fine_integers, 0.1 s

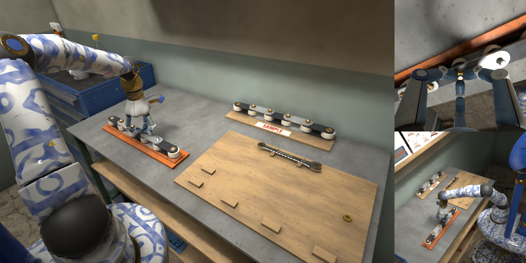R 423 278 62, 1 1 -100, -81 -58 -1, 11, tips 0 -14 132, 12 7 133, -11 7 132. Base. Camera 29 -342 542, 61 54 -58, 63 -78 -7
42273,27834,6198,-27861,14320,-37,1141,0,-1351,13193,1246,721,13285,-1149,653,13195,0,0,0

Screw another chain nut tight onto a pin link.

42269,27965,6174,-28047,13954,-36,1290,0,-1500,13192,1350,775,13285,-1247,705,13193,6,11,0
